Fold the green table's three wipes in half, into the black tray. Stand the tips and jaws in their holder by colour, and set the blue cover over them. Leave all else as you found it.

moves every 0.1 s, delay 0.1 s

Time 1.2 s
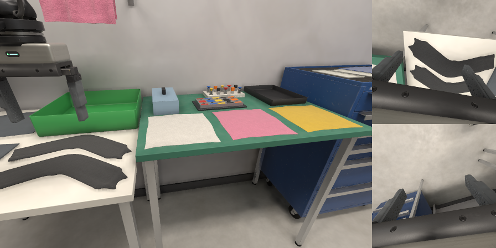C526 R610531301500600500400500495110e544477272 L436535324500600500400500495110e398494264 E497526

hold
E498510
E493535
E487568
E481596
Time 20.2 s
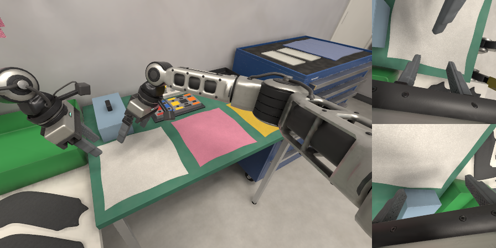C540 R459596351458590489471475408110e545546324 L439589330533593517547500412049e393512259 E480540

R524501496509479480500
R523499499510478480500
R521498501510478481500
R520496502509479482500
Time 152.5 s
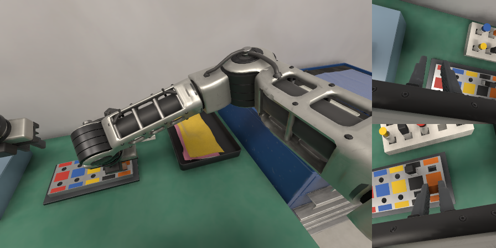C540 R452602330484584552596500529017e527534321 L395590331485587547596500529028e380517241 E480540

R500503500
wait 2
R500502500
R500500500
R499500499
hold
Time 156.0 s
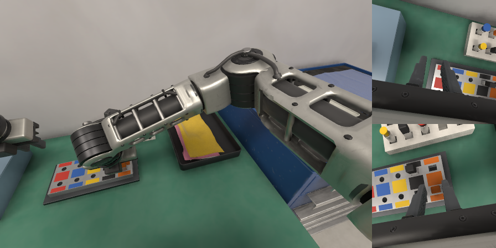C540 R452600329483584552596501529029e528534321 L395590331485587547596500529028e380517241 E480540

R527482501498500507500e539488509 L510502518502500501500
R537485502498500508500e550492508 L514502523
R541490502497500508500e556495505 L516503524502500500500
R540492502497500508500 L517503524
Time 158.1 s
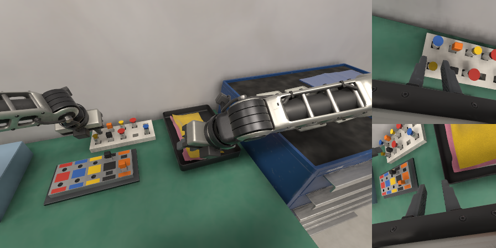C540 R499588329450576541587542526029e597533309 L420603359484584552596500530028e401528271 E480540

L500514500
L500511500
L500507500
hold
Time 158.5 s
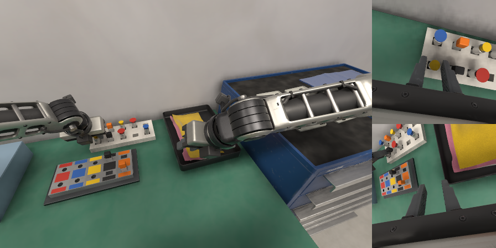C540 R499588329450576541587542526029e597533309 L420608359484584552596500530028e402531271 E480540

hold
hold
L500500500500500500472
hold
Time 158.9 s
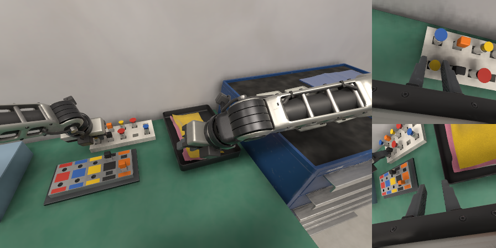C540 R499588329450576541587542526029e597533309 L420609359484584552596500530017e402531271 E480540

hold
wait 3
L500496500
L500491499
L500484498
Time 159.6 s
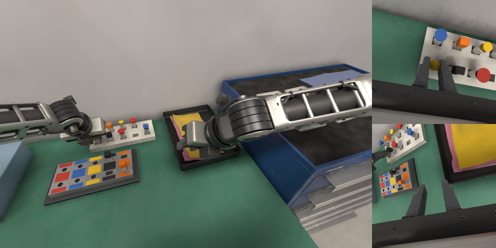C540 R499588329450576541587542526029e597533309 L420607359484584552596500530017e401530271 E480540

L501480496
L505482487e493484492
L508488477e490482488
L509494470
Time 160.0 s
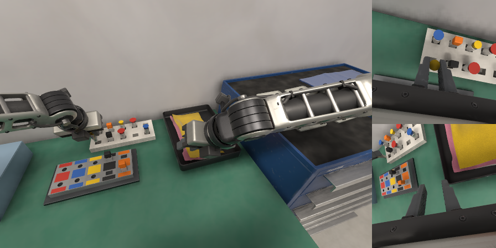C540 R499588329450576541587542526029e598533309 L422600353484584552596500529017e398523267 E480540

L509498468
L510500467
L511500467
L511500466
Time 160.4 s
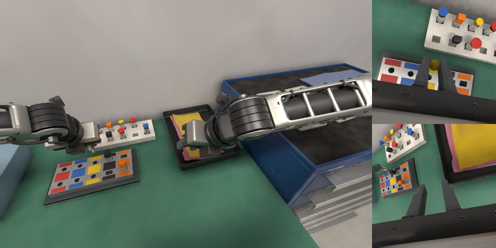C540 R499588329450576541587542526029e598533309 L426599338484584552596500530017e392521261 E480540

L510501467e492495489
L509503471
L508506476
L505506484
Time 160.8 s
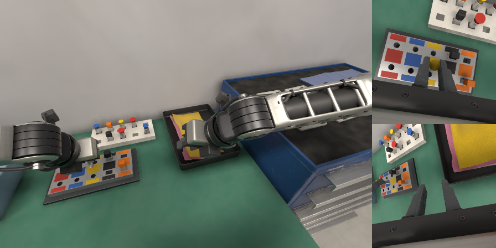C540 R499587329450576541587542526029e598533309 L430599327484584552596500530017e390519258 E480540

L503504490
hold
L500501499
hold
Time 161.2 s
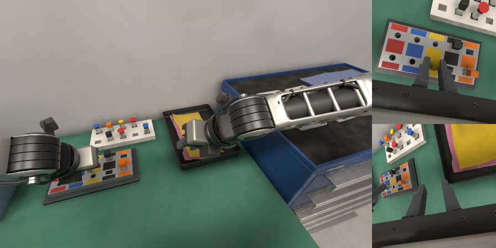C540 R499587329450576541587542526029e598533309 L431601323484584552596500530017e389521257 E480540

hold
L500501500
L500502501
L500503501
L500503500
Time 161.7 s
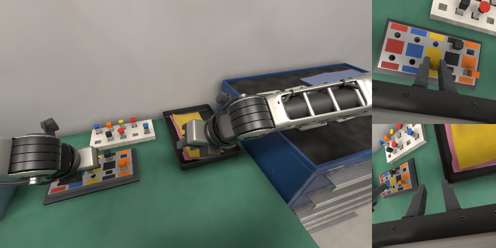C540 R499587329450576541587542526029e598533309 L431602323484584552596500530017e389521257 E480540

L500503500
L500503500
L500504500
L500504500
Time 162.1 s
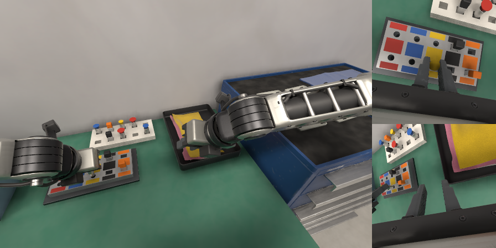C540 R499587329450576541587542526029e598533309 L431603323484584552596500530017e389522257 E480540

L500503500
L500503500
hold
hold
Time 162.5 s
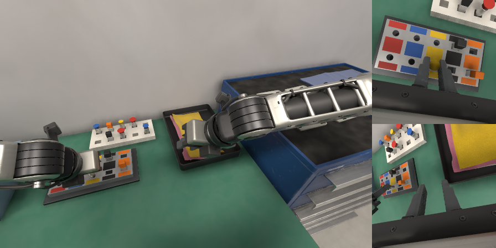C540 R499587329450576541587542526029e598533309 L431605323484584552596500530017e389523258 E480540

hold
L500501500
L500503500
L500504500
L500504500
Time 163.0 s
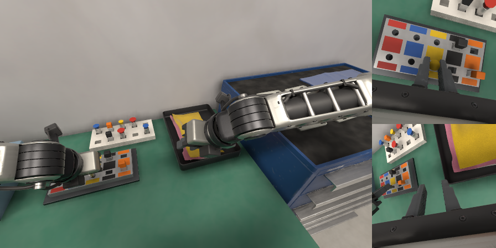C540 R499587329450576541587542526029e598533309 L431606323484584552596500530017e389524258 E480540

L500504500
L500504500
hold
hold
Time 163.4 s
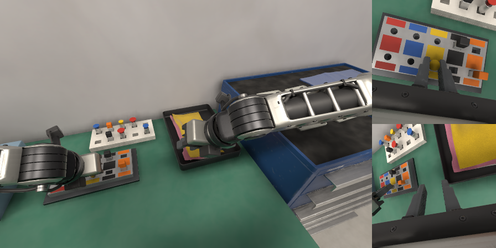C540 R499587329450576541587542526029e598533309 L431607323484584552596500529017e389525258 E480540

hold
L500500500500500500506
L500499500e501496501
L500499500500500500512
hold
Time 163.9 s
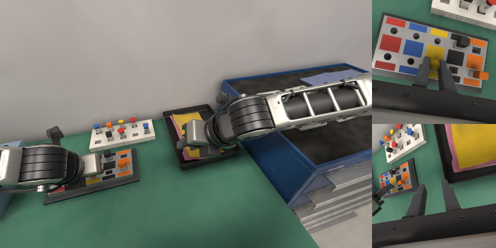C540 R499588329450576541587542526029e598533309 L431607323484584552596500529028e389524259 E480540

hold
hold
L500497500
L500492500
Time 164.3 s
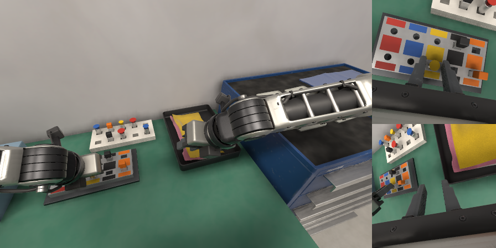C540 R499588329450576541587542526029e598533309 L431607323484584552596500529029e389524259 E480540

L500486500
L501480500
L503478509500500500504
L506482524e512488511
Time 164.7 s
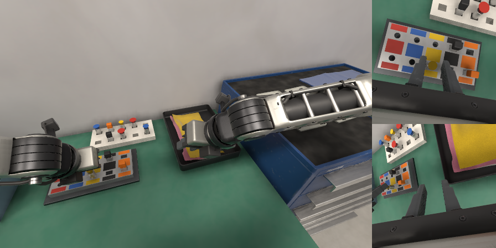C540 R499588329450576541587542526029e598533309 L432599325484584552596500530033e389520258 E480540

L508489535e519492519
L510494540
L510498540
L510500540
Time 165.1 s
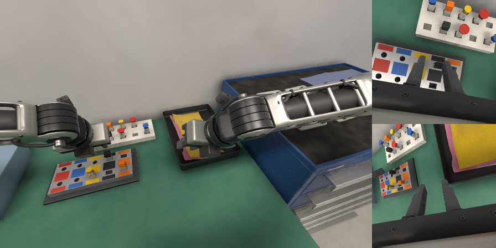C540 R499587329450576541587542526029e598533309 L435596339484584552595500530033e396518264 E480540

L509502539500500500503
L509503538
L509505535
L508507531
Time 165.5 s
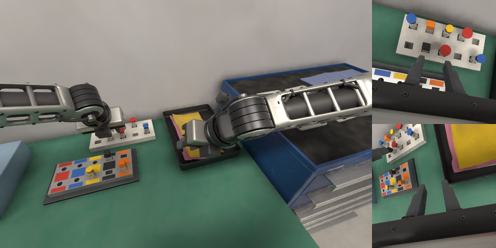C540 R499587329451576541587542526029e598533309 L439597356484584551595500530036e406522274 E480540

L505507524
L503506515
L502504507
hold
